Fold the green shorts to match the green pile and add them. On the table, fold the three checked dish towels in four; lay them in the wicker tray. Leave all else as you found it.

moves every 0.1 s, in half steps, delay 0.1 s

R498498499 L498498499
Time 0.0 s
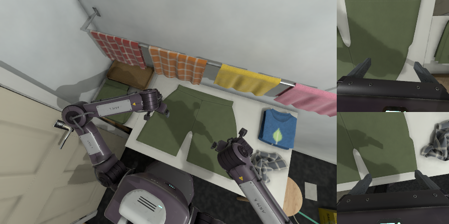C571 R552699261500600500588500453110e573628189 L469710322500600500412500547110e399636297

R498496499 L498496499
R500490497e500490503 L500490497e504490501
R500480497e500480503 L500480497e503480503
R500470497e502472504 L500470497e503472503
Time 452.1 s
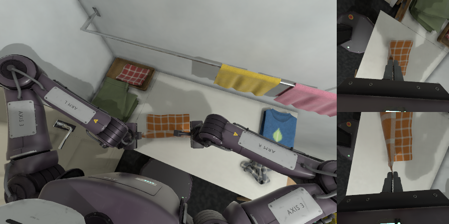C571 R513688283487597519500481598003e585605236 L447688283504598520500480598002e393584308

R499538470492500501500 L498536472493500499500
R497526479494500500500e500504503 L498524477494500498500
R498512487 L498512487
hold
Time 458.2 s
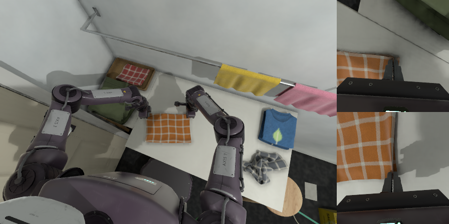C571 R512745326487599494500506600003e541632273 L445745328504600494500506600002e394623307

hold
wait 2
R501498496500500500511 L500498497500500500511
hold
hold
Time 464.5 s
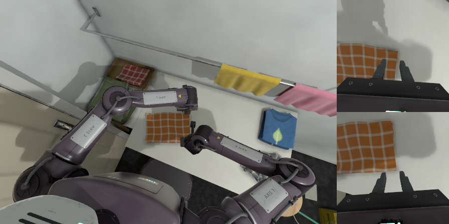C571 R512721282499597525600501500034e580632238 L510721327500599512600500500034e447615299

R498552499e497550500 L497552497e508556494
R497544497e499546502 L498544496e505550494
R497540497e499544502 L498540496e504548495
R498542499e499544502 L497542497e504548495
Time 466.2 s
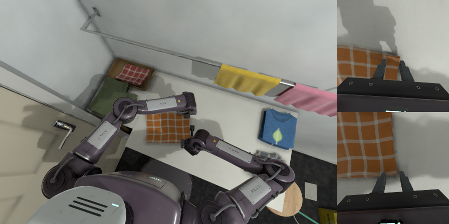C571 R512740282499597525600501500034e580652237 L510739326500599512600500500034e444641299

Le497538492
Le496542489
Le495540488
Le498536487
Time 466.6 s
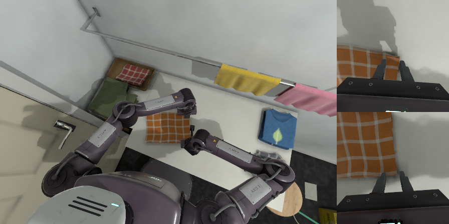C571 R512739282499597525600501500034e580652237 L510739326500599512600500500034e442649298

Le499534486
Le499536483
Le500534482
Le501532480
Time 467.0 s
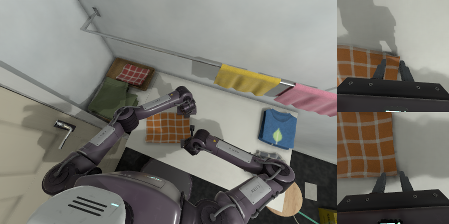C571 R512739282499597525600501500034e580652237 L510739327500599512600500500034e440658295

Le501532480
Le501532480
L498498499e501532477
Le501530474
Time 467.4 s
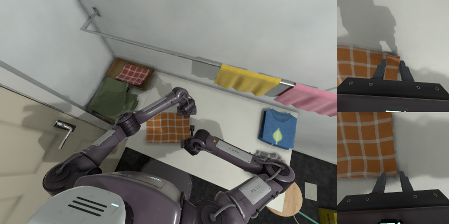C571 R512740282499597525600501500034e580652237 L510739326500599512600500500034e440665291

Le501530474
R497504500 L498502496e501526477
R496512505499500502500 L500512494503500503500e505514486
R496518510497500503500 L502518491503500505500e508502494
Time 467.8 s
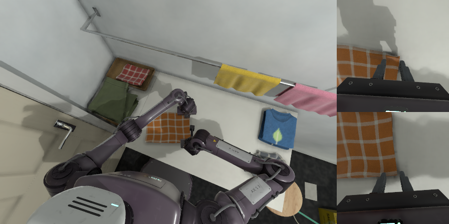C571 R512740283499597525600501500034e580652237 L510740326500599512600500500034e440672285

R496520510496500505500 L502520491502500504500
R498518506498500506500 L502518494502500504500
R497516503499500504500 L501516496
R497514500 L498512496502500501500
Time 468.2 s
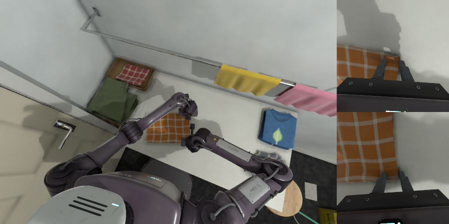C571 R512744285496597523600504500034e580654237 L511744325496599513600504500034e441673284

R496510499 L496510499
R500508497 L496508499
R500506497
hold
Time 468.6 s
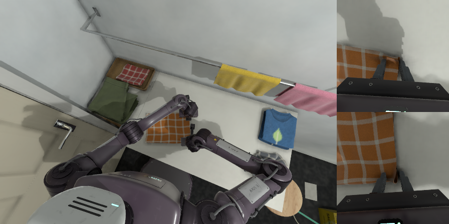C571 R512747285495597523600505500034e580655237 L511747325495599514600505500034e442673284

hold
hold
R498502499 L500502497
R498504499499500502496 L501504498500500500494
R496504499 L498504499
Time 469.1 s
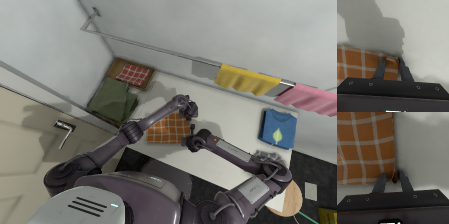C571 R512747285495597523600505500034e580655237 L511747325495599514600505500034e442673284

R494504498500500500491 L496504499500500500490
L494504498500500500490
R491504498500500500494 L491504498500500500490
R491504498 L489504498502500501494
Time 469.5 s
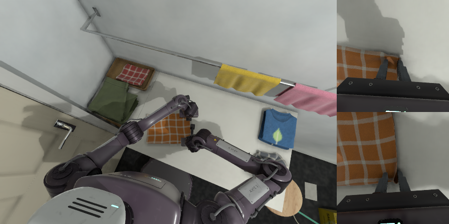C571 R511747285495597523600506500021e579655237 L511747325496599514600504500024e442672284

R494504498500500500492 L489504498500500503490
R493504499
R494506498498500499495 L491504498500500500490
L490504499500500500492
